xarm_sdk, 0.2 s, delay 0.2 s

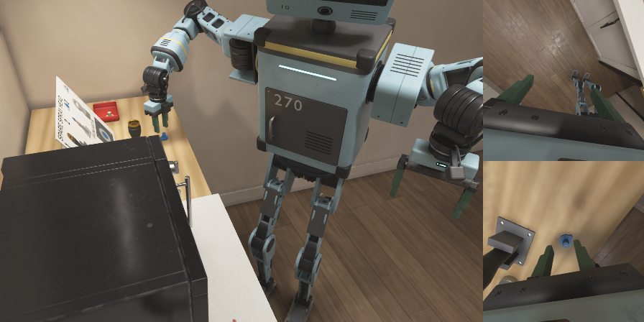R 117 -555 916, 0 0 -100, -100 2 0, 39. L 401 381 1200, -1 0 -100, 0 -100 0, 110. Base. Camera 1087 319 1710, -71 -37 -60, -49 87 4
right.set_servo_cartesian([116.8, -555.5, 915.5, -179.8, 0.2, -91.4])
right.set_gripper_position(305)
left.set_servo_cartesian([401.0, 381.0, 1199.8, -179.8, 0.5, -0.3])
left.set_gripper_position(850)
base.move(0.0, 0.0, 0.0)

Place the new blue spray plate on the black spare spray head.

right.set_servo_cartesian([113.2, -548.6, 894.2, -179.9, -0.3, -91.4])
left.set_servo_cartesian([401.1, 380.8, 1199.7, -179.8, 0.5, -0.3])
base.move(-0.1, -0.2, 0.0)
